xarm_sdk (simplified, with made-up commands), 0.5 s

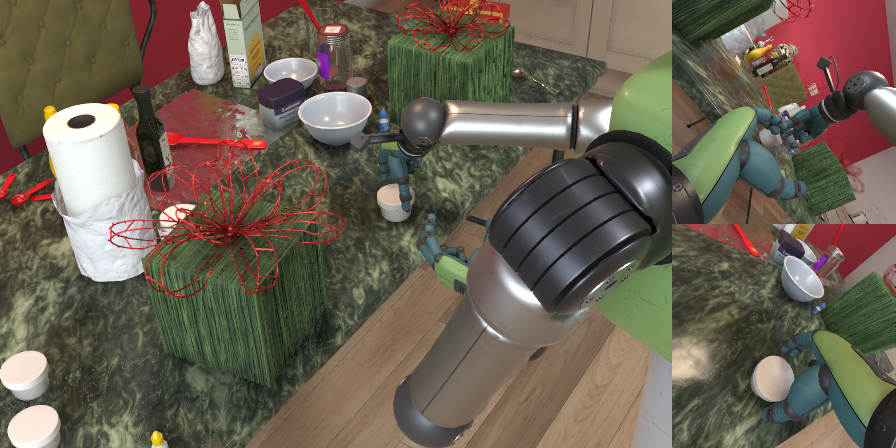R 684 -81 56, 1 0 -100, 94 -34 1, 85, tips 15 -3 124, 23 97 126, 6 97 126, -10 41 66, -21 40 59. L 511 -77 78, 69 -68 26, -70 -71 0, 80, tips 15 0 124, 23 -94 125, 6 -94 125, -10 -40 66, -21 -39 60. Camera -319 687 932, 68 -43 -60, -57 -82 -6
right.set_servo_cartesian([683.6, -81.4, 56.0, 179.3, 0.0, 69.9])
right.set_gripper_position(751)
right.move_thumb(14.5, -3.1, 124.4)
right.move_index(23.4, 96.7, 125.7)
right.move_middle(6.0, 96.7, 125.7)
right.move_ring(-9.9, 40.6, 66.3)
right.move_little(-21.1, 39.8, 58.9)
left.set_servo_cartesian([510.9, -77.2, 77.8, 1.0, -75.0, 134.5])
left.set_gripper_position(705)
left.move_thumb(15.2, 0.5, 124.0)
left.move_index(23.4, -94.0, 125.1)
left.move_middle(6.1, -94.2, 125.0)
left.move_ring(-10.1, -40.4, 65.8)
left.move_little(-21.5, -39.1, 59.6)

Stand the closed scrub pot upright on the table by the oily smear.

right.set_servo_cartesian([662.8, -88.3, 148.4, 179.4, 0.0, 69.9])
right.set_gripper_position(750)
right.move_thumb(14.6, -3.8, 124.3)
right.move_index(23.4, 97.4, 125.6)
right.move_middle(5.9, 97.5, 125.6)
right.move_ring(-9.9, 40.6, 66.5)
right.move_little(-21.2, 38.7, 59.8)
left.set_gripper_position(706)
left.move_thumb(15.1, 0.3, 124.0)
left.move_index(23.4, -95.0, 125.3)
left.move_middle(6.1, -94.8, 124.6)
left.move_ring(-10.2, -40.8, 65.1)
left.move_little(-20.9, -39.2, 59.1)
